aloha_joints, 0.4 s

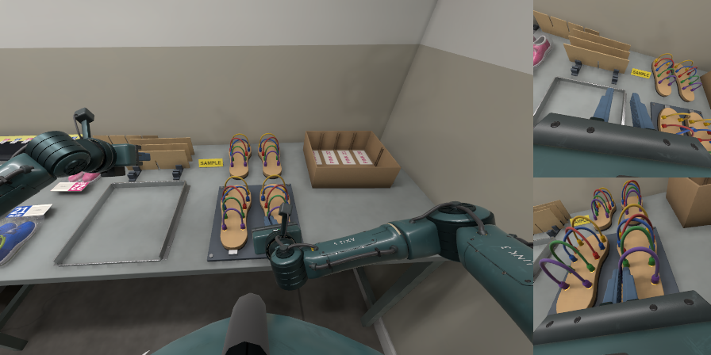R joints 61 27 -104 114 -8 -82 -80, 470 -38 65, 87 10 -47, 12 -99 0, 5. L joints 49 60 -46 109 42 -59 -137, 589 306 218, 80 -7 -60, -5 -100 5, 31. Torso joints 446. Base. Camera 110 -6 542, 75 -5 -66, -7 -100 0
[0.856, 1.053, -0.802, 1.897, 0.739, -1.025, -2.383, 0.28, 1.061, 0.466, -1.814, 1.989, -0.141, -1.435, -1.405, 0.04, 0.446, 0.000, 0.000, 0.000]

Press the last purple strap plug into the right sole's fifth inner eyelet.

[0.864, 1.050, -0.801, 1.894, 0.747, -1.033, -2.389, 0.28, 1.090, 0.467, -1.827, 2.001, -0.092, -1.438, -1.400, 0.00, 0.442, 0.000, 0.000, 0.000]
